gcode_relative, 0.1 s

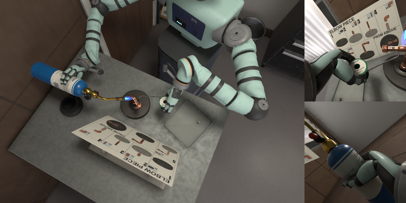R 692 -172 243, 92 38 -11, 10 4 99, 65, tips 14 3 104, 18 82 106, 4 77 106. L 458 175 186, 16 -24 -96, -83 -55 0, 49, tips 13 -8 104, 17 -69 105, 4 -69 105. Base. Camera 689 314 979, -23 -22 -95, -68 74 -1

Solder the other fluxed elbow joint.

T1 G91 G1 X0.0 Y0.0 Z0.0 A0.0 B0.0 C0.0 S49.3
T2 G91 G1 X2.2 Y-1.0 Z-0.4 A0.0 B0.0 C0.0 S33.5
